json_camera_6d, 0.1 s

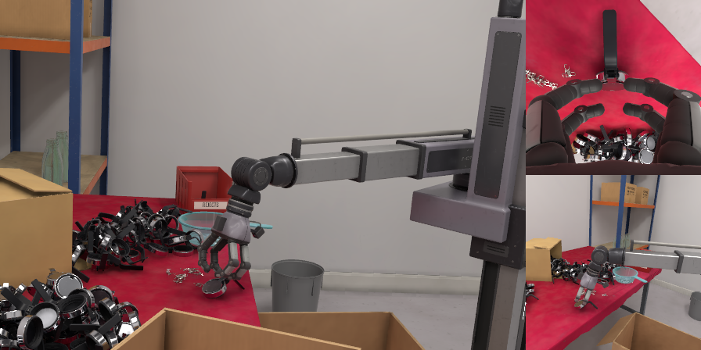R -103 231 1600, -31 95 -3, 66 20 -73, 24, tips 18 -20 130, 18 20 131, -18 20 131, -18 -20 131. Camera 606, 7 -98 -20
{"arm": {"position": [-0.103, 0.231, 1.600], "rotation": [0.685, 0.246, 0.685, 0.657, 0.196, -0.728], "gripper": 0.024, "thumb": [0.018, -0.020, 0.130], "index": [0.018, 0.020, 0.131], "middle": [-0.018, 0.020, 0.131], "ring": [-0.018, -0.020, 0.131]}}

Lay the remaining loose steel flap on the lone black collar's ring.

{"arm": {"position": [-0.103, 0.222, 1.598], "rotation": [0.686, 0.246, 0.685, 0.657, 0.196, -0.728], "gripper": 0.024, "thumb": [0.018, -0.020, 0.130], "index": [0.018, 0.020, 0.131], "middle": [-0.018, 0.020, 0.131], "ring": [-0.018, -0.020, 0.131]}}
